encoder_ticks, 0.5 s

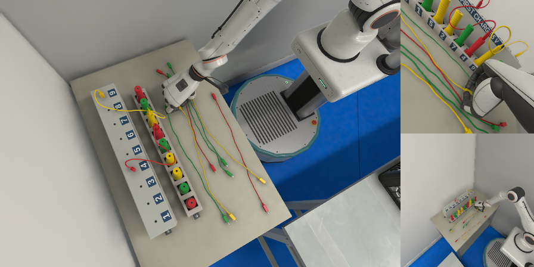R joints 14 47 106 -36 -16 22, 692 -105 -2, 4 -10 -99, 99 15 2, 0, tips 25 52 154, 27 79 156, 9 62 94, -14 58 84, -30 58 75. Torso joints 580. Base. Camera 849 273 891, -20 -25 -95, -89 45 7
2203,2579,3256,1638,1864,2300,0,25,52,154,27,79,156,9,62,94,-14,58,84,-30,58,75,580,0,0,2048

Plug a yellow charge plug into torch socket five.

2219,2542,3307,1689,1796,2329,0,28,74,143,30,59,144,9,64,90,-14,59,80,-30,59,72,580,0,0,2048
